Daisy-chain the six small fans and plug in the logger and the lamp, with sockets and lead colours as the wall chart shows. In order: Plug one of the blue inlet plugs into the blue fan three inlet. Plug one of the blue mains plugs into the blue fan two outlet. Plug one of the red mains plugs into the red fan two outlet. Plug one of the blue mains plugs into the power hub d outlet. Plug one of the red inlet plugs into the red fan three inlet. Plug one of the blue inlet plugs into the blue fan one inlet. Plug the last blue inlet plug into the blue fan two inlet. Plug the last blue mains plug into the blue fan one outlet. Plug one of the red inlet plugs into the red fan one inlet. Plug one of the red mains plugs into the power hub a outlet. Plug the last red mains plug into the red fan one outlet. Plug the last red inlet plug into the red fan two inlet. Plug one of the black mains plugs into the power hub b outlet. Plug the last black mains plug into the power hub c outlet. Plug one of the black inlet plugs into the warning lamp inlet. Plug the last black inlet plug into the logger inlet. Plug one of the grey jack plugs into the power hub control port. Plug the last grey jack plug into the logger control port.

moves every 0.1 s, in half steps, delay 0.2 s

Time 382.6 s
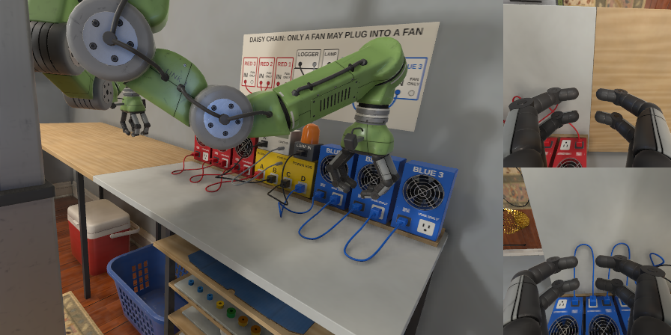C514 R562550387505600507424499566022t518481631i518519631m482519631r482481631e489515367 L395553525506600507424500565022t518519631i518481631m482481631r482519631e395513446

R512512462
R506506482
R500504493500500500500
hold
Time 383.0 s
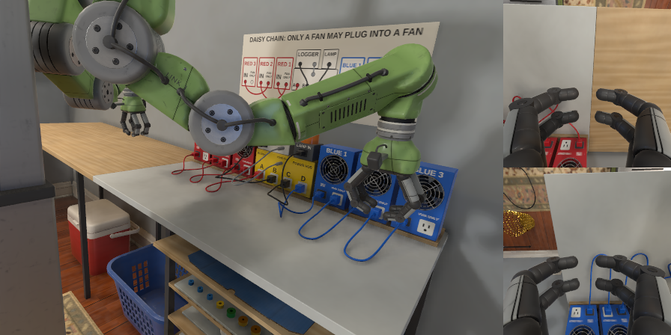C514 R566553377506600506424500565022t518481631i518519631m482519631r482481631e490516365 L395553525506600507424500565022t518519631i518481631m482481631r482519631e395513446

hold
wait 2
R498502501
Re483446499
Re485448498
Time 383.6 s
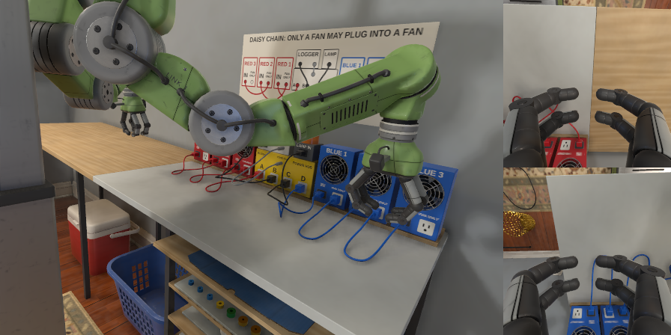C514 R567553376505600506424500565022t518481631i518519631m482519631r482481631e490516365 L395553525506600507424500565022t518519631i518481631m482481631r482519631e395513446

Re485448498
Re485448498
Re485448498
hold
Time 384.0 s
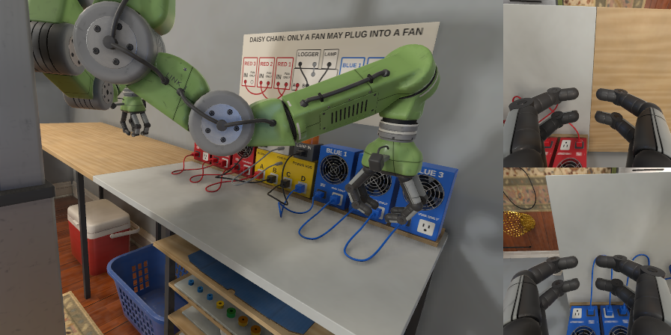C514 R566553377505600506424500565022t518481631i518519631m482519631r482481631e490516365 L395553525506600507424500565022t518519631i518481631m482481631r482519631e395513446

hold
hold
hold
hold
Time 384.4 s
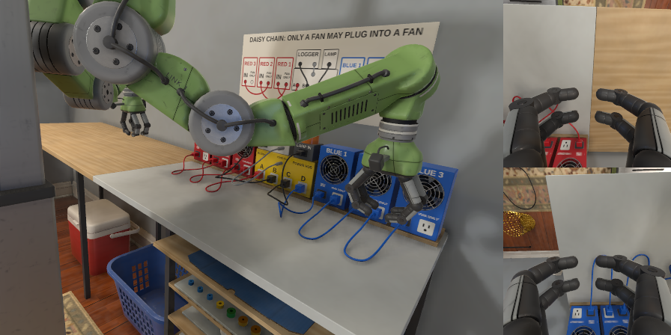C514 R566553377505600506424500565022t518481631i518519631m482519631r482481631e490516365 L395553525506600507424500565022t518519631i518481631m482481631r482519631e395513446

done
